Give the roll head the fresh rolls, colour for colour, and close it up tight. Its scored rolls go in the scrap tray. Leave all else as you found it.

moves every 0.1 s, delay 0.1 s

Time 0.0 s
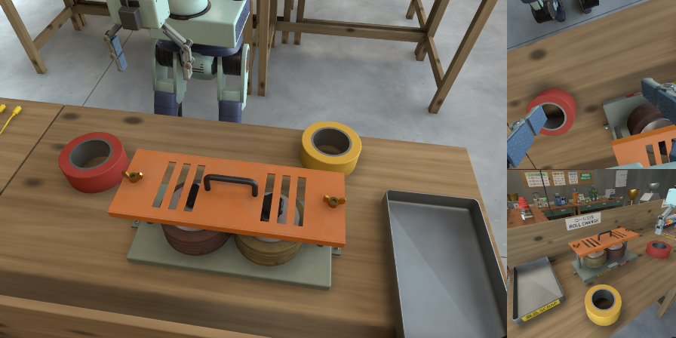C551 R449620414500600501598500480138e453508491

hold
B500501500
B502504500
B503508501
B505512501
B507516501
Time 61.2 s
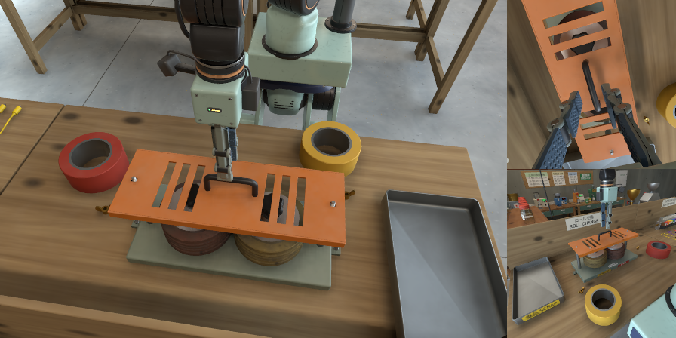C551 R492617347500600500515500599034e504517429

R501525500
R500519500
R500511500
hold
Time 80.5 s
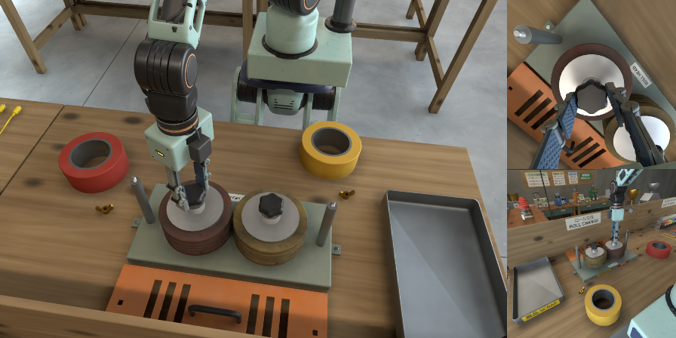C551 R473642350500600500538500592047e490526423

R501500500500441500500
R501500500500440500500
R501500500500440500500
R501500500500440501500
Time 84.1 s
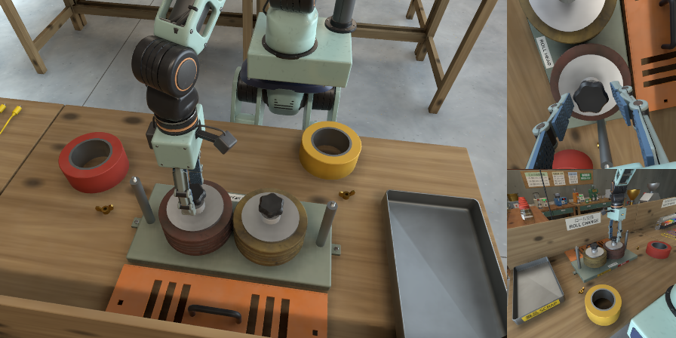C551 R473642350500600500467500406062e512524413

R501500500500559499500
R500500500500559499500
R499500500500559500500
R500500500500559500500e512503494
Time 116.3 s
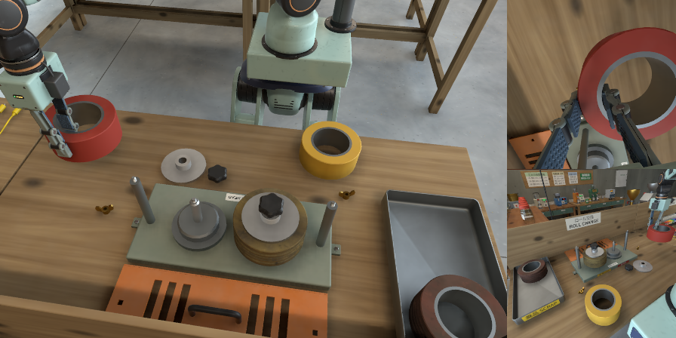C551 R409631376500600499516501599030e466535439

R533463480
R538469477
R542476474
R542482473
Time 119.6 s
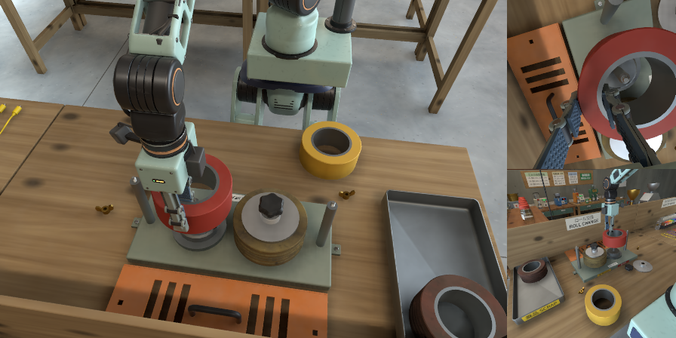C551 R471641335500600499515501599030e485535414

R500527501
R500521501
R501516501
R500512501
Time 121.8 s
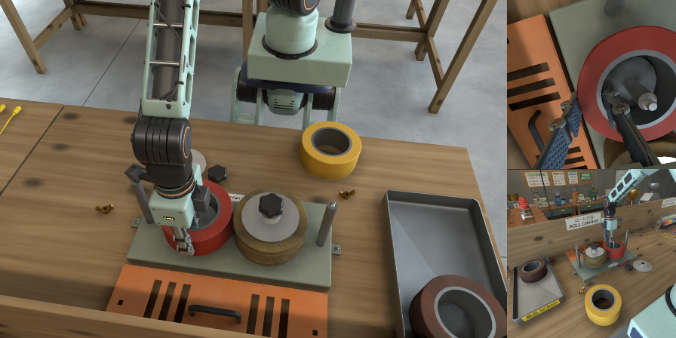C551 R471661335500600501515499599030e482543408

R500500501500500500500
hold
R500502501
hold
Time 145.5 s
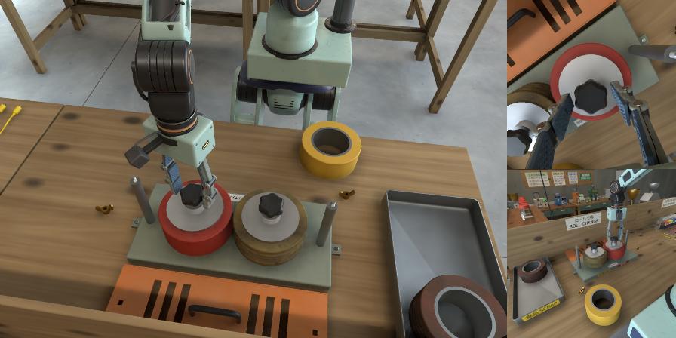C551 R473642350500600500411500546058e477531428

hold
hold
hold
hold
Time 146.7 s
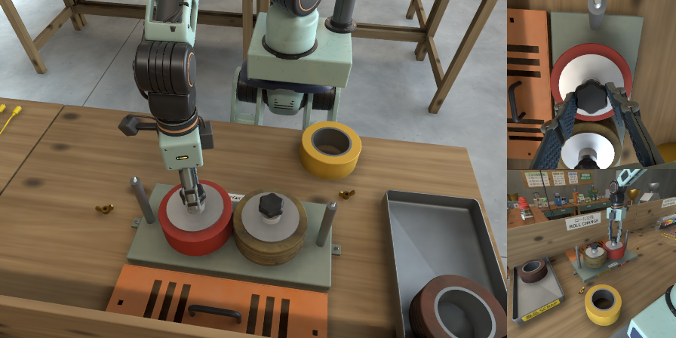C551 R473642350500600501505499600047e487526424

R500500500499560500500
R500500500499559500500
R500500500499559500500
R500500500499560500500
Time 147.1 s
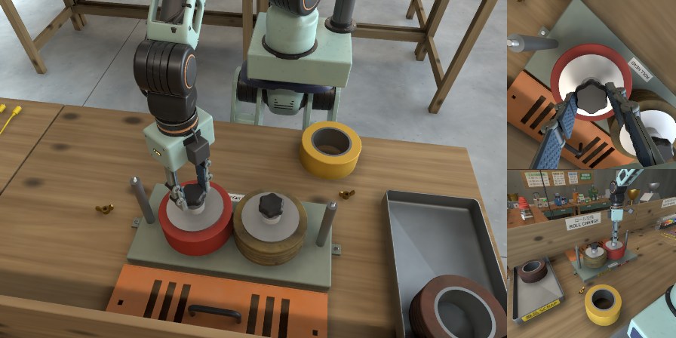C551 R473642350500600501581500558047e494525421

R500500500499560500500
R500500500499560500500
R500500500499559500500
R500500500499559500500e511498496
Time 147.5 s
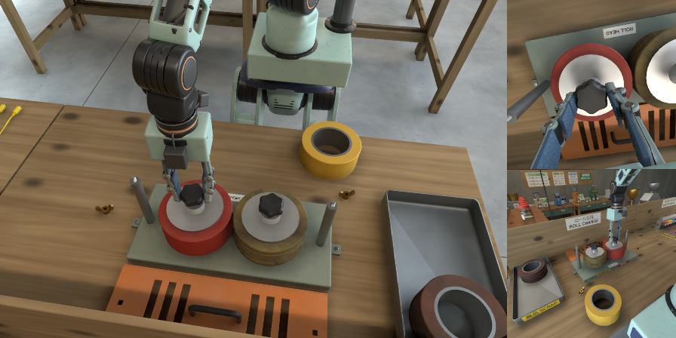C551 R473642350500600501596500473047e501524418

R500500500499560500500
R500500500499560500500
R500499500499560500500
R500499500499560500500
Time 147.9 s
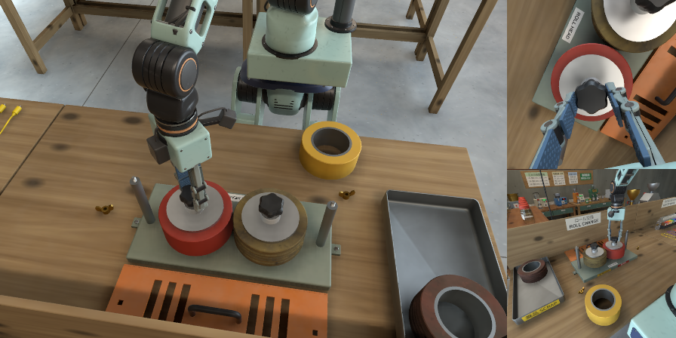C551 R473642350500600501539501408047e506524416

R500499500499560500500
R500499500499560500500
R500499500499559500500
R500499500499560500500
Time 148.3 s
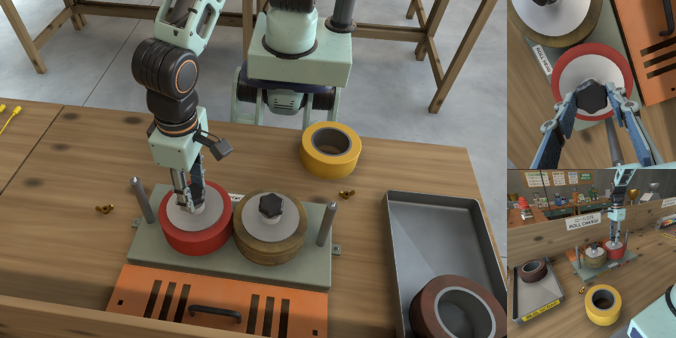C551 R473642350500600501452501412047e512524412

R500499500499559500500
R500499500499560500500
R500499500499560500500
R500499500499560500500e513503495
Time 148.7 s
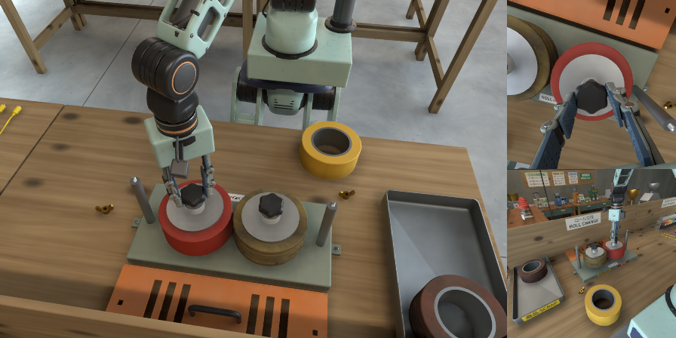C551 R473642350500600501401500483047e519526409

R500499500499555500500
R500499500499535500500
R500499500499512501515
hold
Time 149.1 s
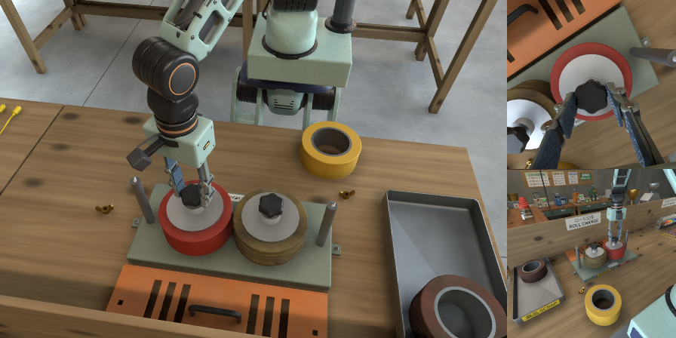C551 R473642350500600501411500546047e522527407

hold
R501500500500500500500
hold
hold
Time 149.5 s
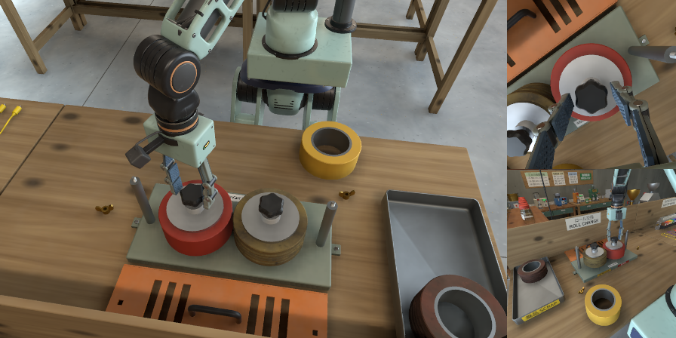C551 R473642350500600500411500546062e522527408

hold
R500501500500475500500
R500501500500450500500
R499500501500441500500
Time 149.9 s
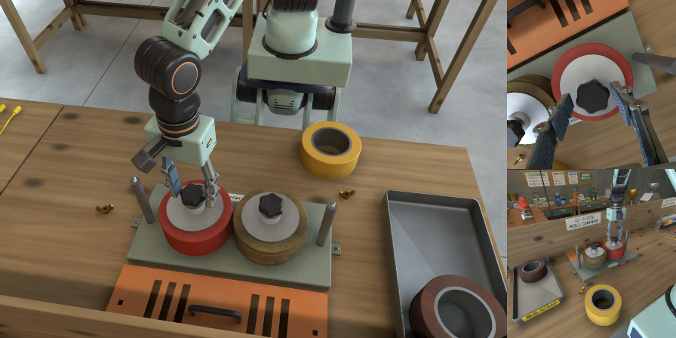C551 R473642350500600500401500512062e520526409

R500499500500440501500
R500499500500440501500
R500500500501440500500
R499500500501441500500
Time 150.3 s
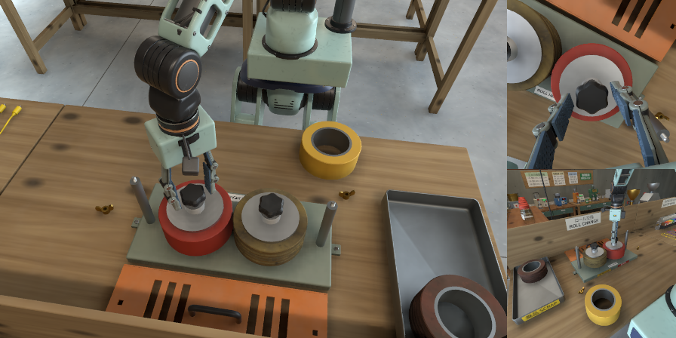C551 R473642350500600500429500429062e514524412

R500500500500441500500
R500500500500440500500
R500500500500440500500e483498508
R500500500500441500500
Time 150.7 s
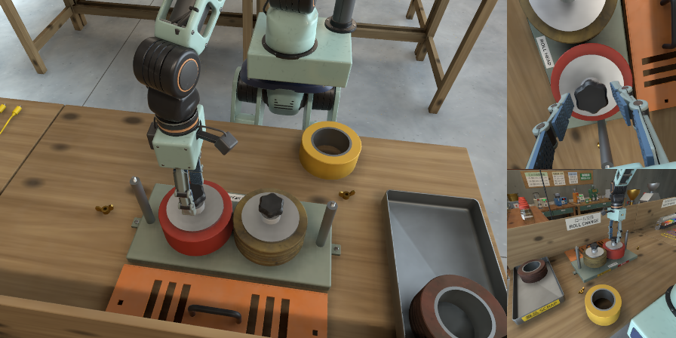C551 R473642350500600500511500401062e507524415

R499500500500440500500
R500501500500440500500
R500501500500440501500
R500500500500441501500
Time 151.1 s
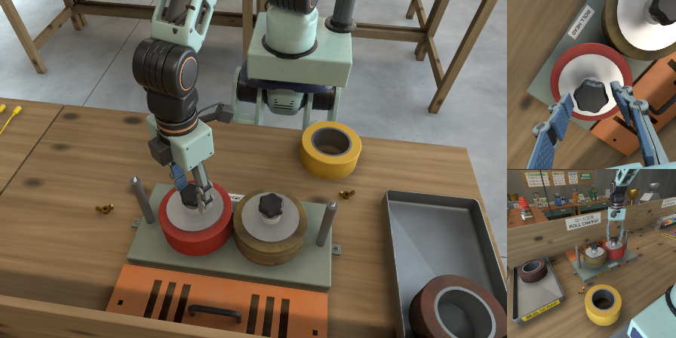C551 R473642350500600500584500446062e501523418

R500500500501440500500
R500500500501440500500
R500500500500440500500
R500500501500441500500
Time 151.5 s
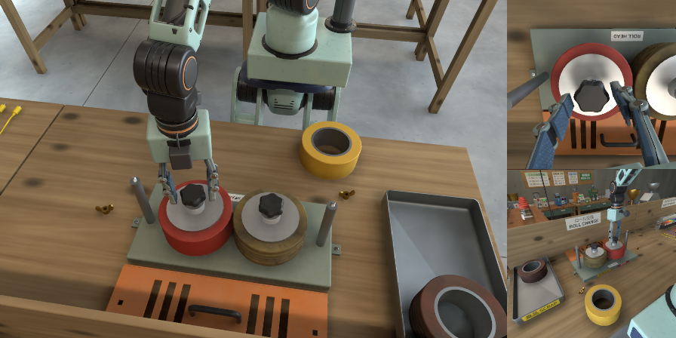C551 R473642350500600500594500533062e495524421

R500500501500441501500e483504507
R500500500500440501500
R500500500500440500500
R500501500501440500500
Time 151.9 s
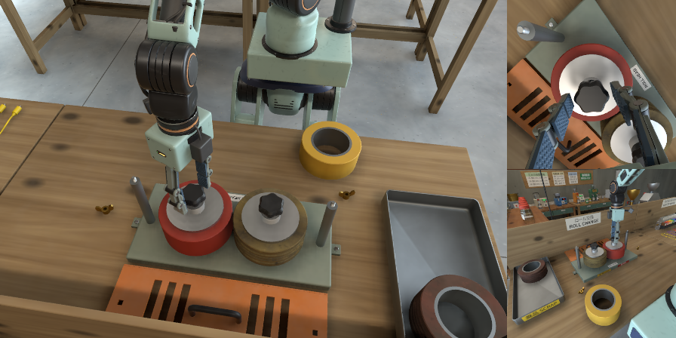C551 R473642350500600500533500594062e488526424

R500501500501440500500
R500500500500441500500
R500500500500442500500
R500501500500441500500
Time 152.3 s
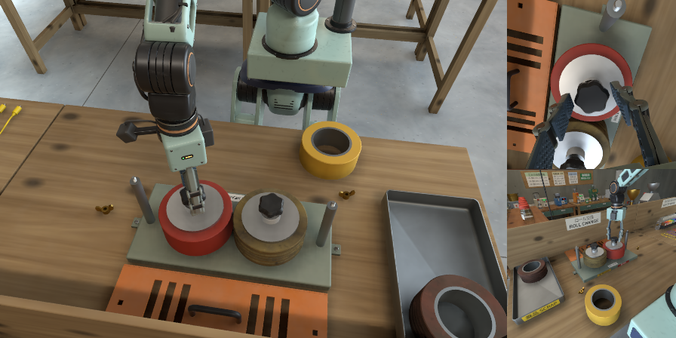C551 R473642350500600500447500585062e481529426

R500500499500445500500
R500500500500465500500
R500500500500488500474
hold
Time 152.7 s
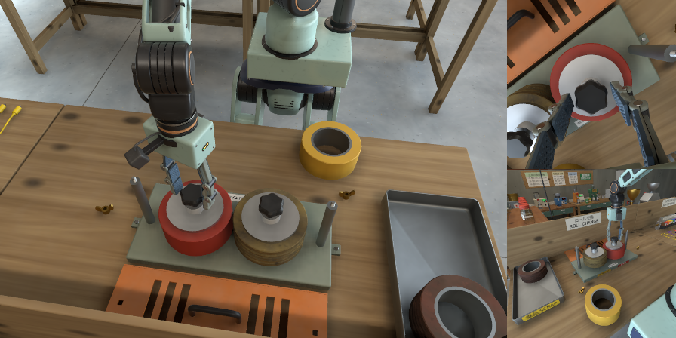C551 R473642350500600500411500546060e477531428

R500500500
hold
hold
hold
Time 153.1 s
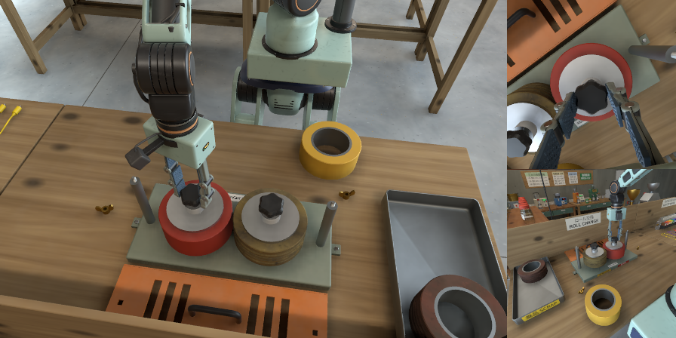C551 R473642350500600500411500546047e477531428

hold
hold
R500500500500524500500
R500500500500548500500
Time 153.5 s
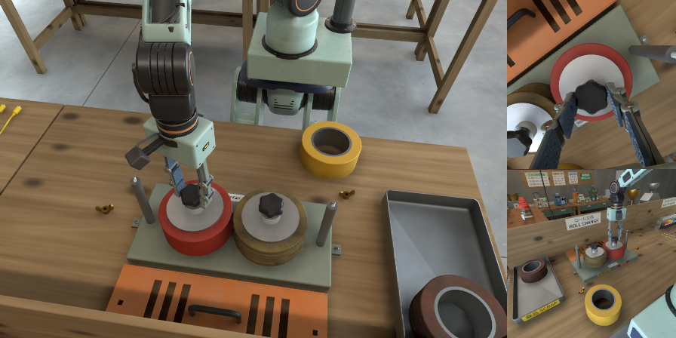C551 R473642350500600500418500558047e478531427

R500500500499557500500
R500500500499557500500e514493496
R500500500499558500500
R500500500499558500500
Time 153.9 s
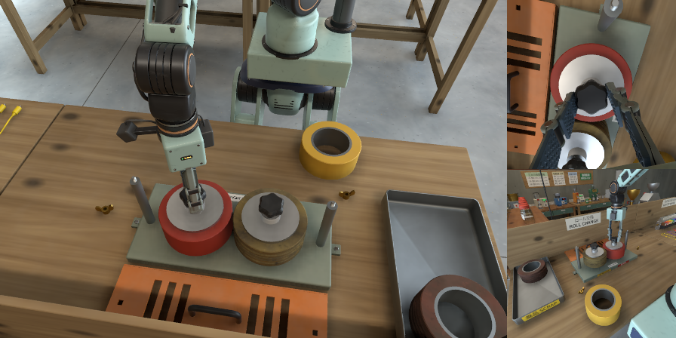C551 R473642350500600501491499600047e485528425

R500500500499558500500
R500500500499557500500
R500500500499558500500
R500500500499557500500
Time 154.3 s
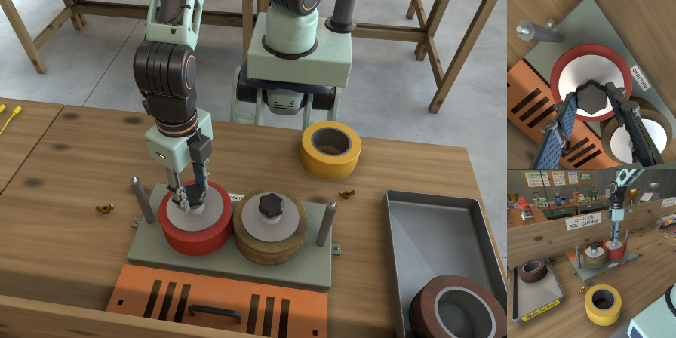C551 R473642350500600501570499572047e492525422

R500499499499558500500
R500499499499558500500
R500499499499558500500
R500499499499557500500
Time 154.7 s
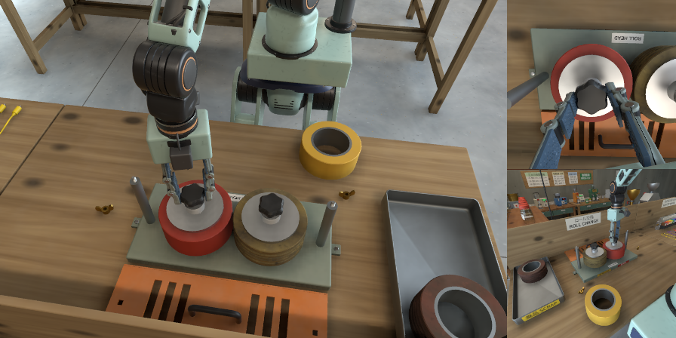C551 R473642350500600501600500493047e498524419

R500499499499558500500
R500499499499558500500
R500499499499557500500
R500499499499558500500
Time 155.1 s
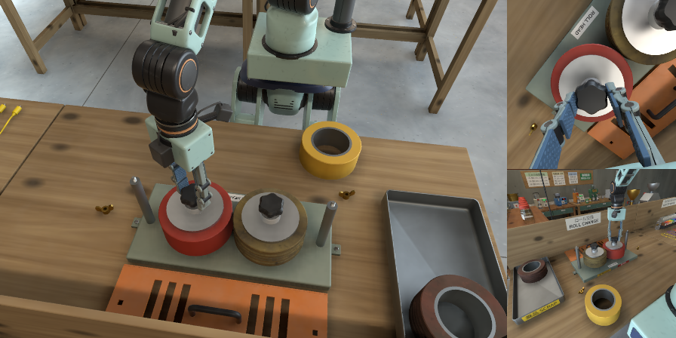C551 R473642350500600501559500419047e504524416

R500499499499558501500
R500499499499558501500e511499497
R500499500499558500500
R500499500499558500500
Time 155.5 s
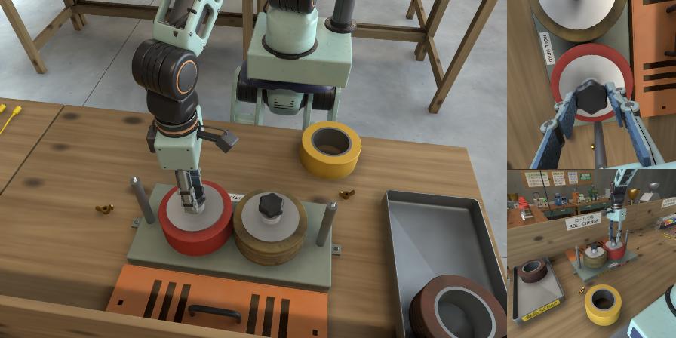C551 R473642350500600501476501403047e509524414

R500499500499558501500
R500499500499558500500
R500499500499558500500
R500499500499556500500
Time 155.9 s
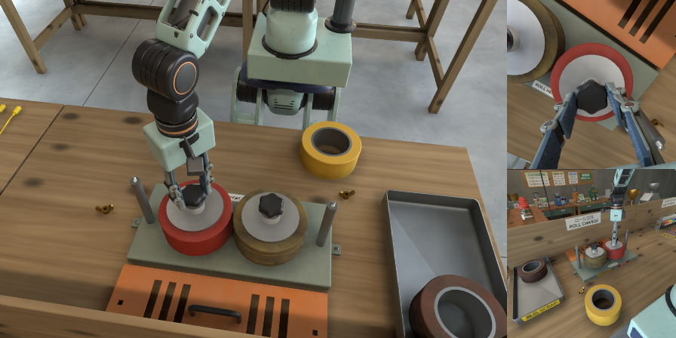C551 R473642350500600500410500456047e515525411

R500499500499549500500
R500499500499540500500
R500499500500532500500
R500499500500525500500
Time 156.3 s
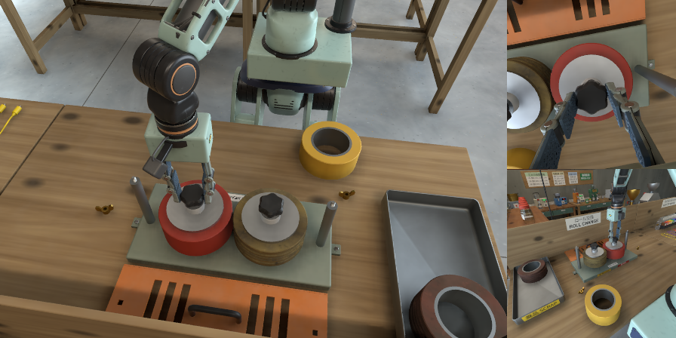C551 R473642350500600500401500517047e520526408

R500499500499520500500
R500499500500516500500
R500499500500512500500
R500499500500510500500
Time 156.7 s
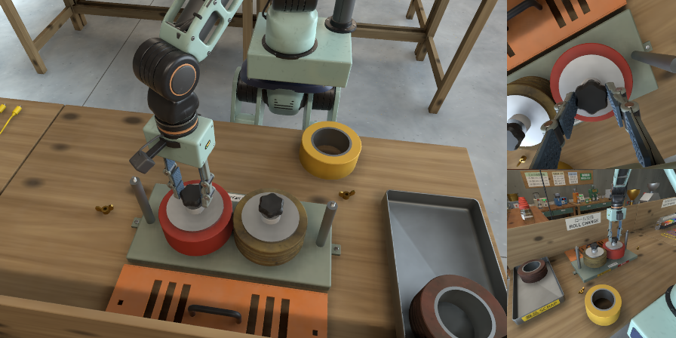C551 R473642350500600500407500538047e522527408

hold
hold
R500499500499504500515
hold
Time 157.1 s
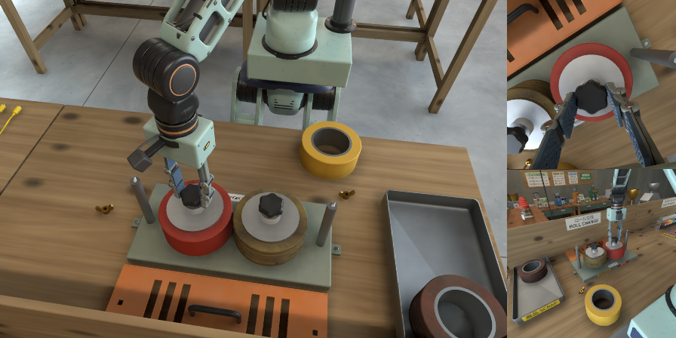C551 R473642350500600500409500541047e522527408

R500499500500503500500
hold
R501498500
R501487500
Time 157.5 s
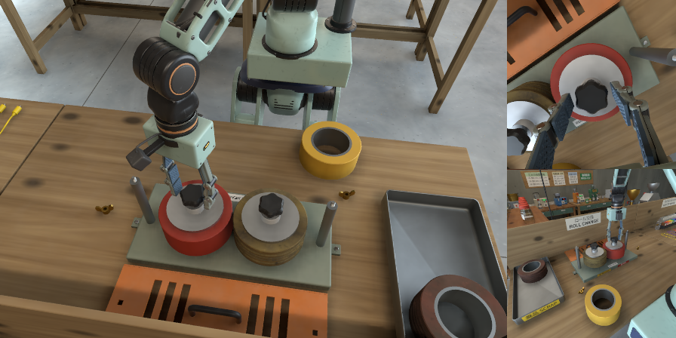C551 R473642350500600500410500544062e522527408

R501475500
R505471500
R511473499
R523482497500499500500
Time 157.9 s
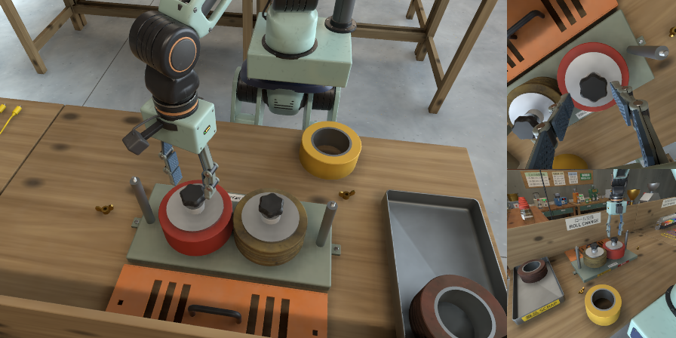C551 R475631350500600500410500544062e524523413

R536492495
R547502493500499500500e528498503
R554507492500498500500e540504498
R552509493501498500500e543509496
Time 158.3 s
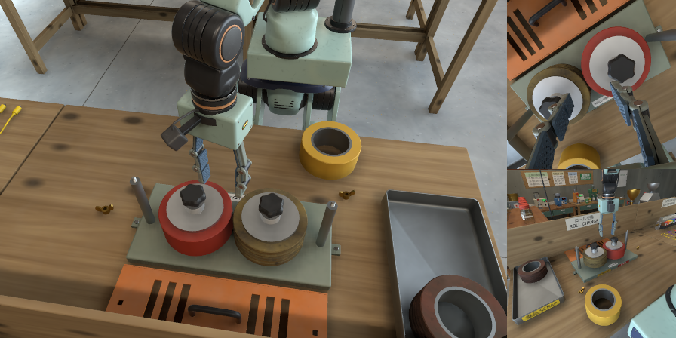C551 R494630347500600500409500542062e536522415

R545507494e540511497
R534505495e532510498
R524504496e523508498
R511502498e512504499
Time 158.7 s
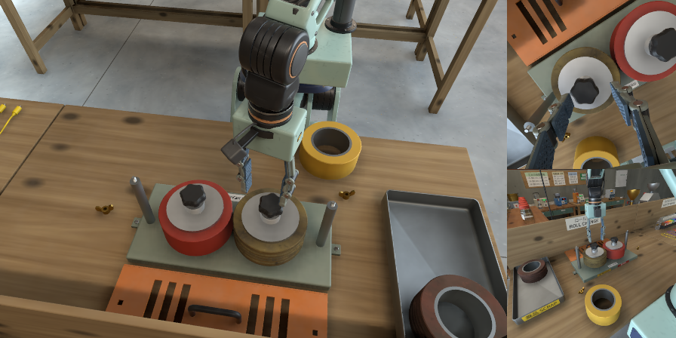C551 R510632344499600500409499541062e550526414

R503501500e504501500
hold
hold
R501511500500499500500e505506495
